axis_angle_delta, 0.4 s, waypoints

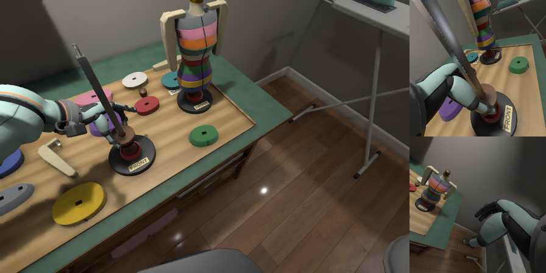R 421 -374 464, 17 1 -99, 98 8 17, 51, tips 13 8 104, 18 71 105, 3 71 105. L 498 84 123, -14 -40 -90, -92 39 -4, 71, tips 14 3 104, 19 -101 99, 1 -60 104. Base. Head -14 43. Camera 189 -21 508, 54 -18 -82, -24 -97 6

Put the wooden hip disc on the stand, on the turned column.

right position: 0.0 0.0 0.0; gripper: 5.1; thumb: 0.0 0.0 0.0; index: 0.0 0.0 0.0; middle: 0.0 0.1 0.0
left position: 0.0 0.0 -2.8; rotation: 0.69 -0.26 0.68 0.2; gripper: 5.6; thumb: -0.1 -1.0 0.1; index: 0.0 0.0 0.0; middle: 0.1 0.9 -0.3
base: 0.0 0.0 0.0
